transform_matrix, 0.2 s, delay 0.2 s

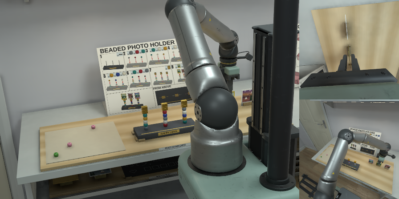R -207 -510 79, 0 0 -100, -3 100 0, 13. Base. Camera 416 990 682, -18 -92 -36, -97 22 -6
matrix: -0.999 -0.035 0.000 -0.207 -0.035 0.999 -0.001 -0.510 0.000 -0.001 -1.000 0.079; gripper: 0.013
base: 0.000 0.000 0.000

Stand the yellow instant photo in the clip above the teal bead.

matrix: -0.999 -0.035 -0.001 -0.207 -0.035 0.999 -0.002 -0.509 0.001 -0.002 -1.000 0.078; gripper: 0.000
